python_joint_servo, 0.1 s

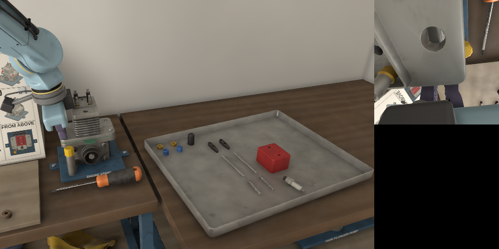R joints -12 34 -35 108 10 45 45, 544 -136 104, 8 -12 -99, -100 -1 -8, 9. Torso joints 478. Base. Camera -201 -146 507, 81 -33 -48, -36 -93 3
arm.servo_j([-0.206, 0.585, -0.612, 1.878, 0.168, 0.790, 0.779])
arm.gripper.move(0.009)
torso.move(0.478)
base.move(0.000, 0.000, 0.000)

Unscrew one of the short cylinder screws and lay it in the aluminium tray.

arm.servo_j([-0.110, 0.557, -0.469, 1.877, 0.033, 0.766, 0.409])
arm.gripper.move(0.000)
